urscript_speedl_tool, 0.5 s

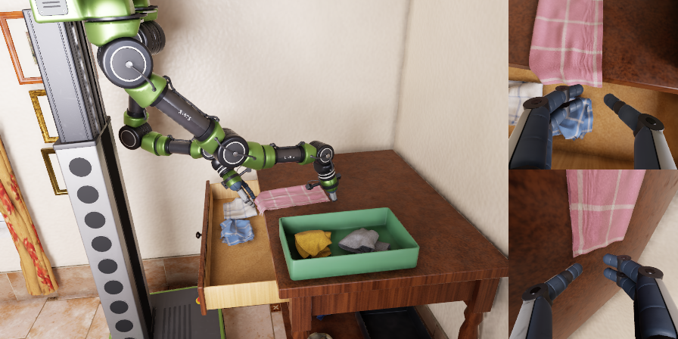R 249 734 1303, 14 72 68, -31 -62 72, 29, tips 0 -24 145, 12 23 146, -12 22 147. L -53 737 1256, 52 85 9, 15 1 -99, 29, tips 0 24 146, 12 -23 146, -12 -22 146. Base. Camera 1542, -2 43 90, 100 5 0

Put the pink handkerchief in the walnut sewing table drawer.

speedl(in_tool([-0.058, 0.051, -0.080, 0.00, 0.00, 0.00]), a=5) # right
rq_move(194) # right
set_thumb([0.000, 0.000, 0.000]) # right
set_index([0.000, 0.000, 0.000]) # right
set_middle([0.000, 0.000, 0.000]) # right
speedl(in_tool([0.013, 0.015, -0.067, 0.00, 0.00, 0.00]), a=5) # left
rq_move(194) # left
set_thumb([0.000, 0.000, 0.000]) # left
set_index([0.000, 0.000, 0.000]) # left
set_middle([0.000, 0.000, 0.000]) # left
set_base([0.000, 0.000, 0.000])
